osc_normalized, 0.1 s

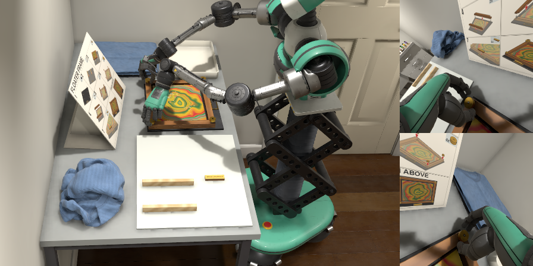R 616 -246 48, 0 0 -100, 61 -79 0, 31, tips 15 23 124, 24 70 126, 6 70 126, -10 41 66, -22 39 60. L 616 46 50, 1 -1 -100, -55 -83 0, 31, tips 15 -24 124, 24 -70 125, 6 -70 125, -10 -40 66, -22 -39 59. Base. Camera 716 1655 1300, -14 -76 -63, -99 13 7

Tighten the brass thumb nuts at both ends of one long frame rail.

[0.000, 0.000, 0.000, 0.000, 0.000, 0.000, 0.35, 0.000, 0.000, 0.000, 0.000, 0.000, 0.000, 0.000, 0.000, 0.000, 0.000, 0.000, 0.000, 0.000, 0.000, 0.000, 0.000, -0.002, 0.000, -0.001, 0.002, 0.010, 0.35, 0.000, 0.000, 0.000, 0.000, 0.000, 0.000, 0.000, 0.000, 0.000, 0.000, 0.000, 0.000, 0.000, 0.000, 0.000, 0.000, 0.000, 0.000]
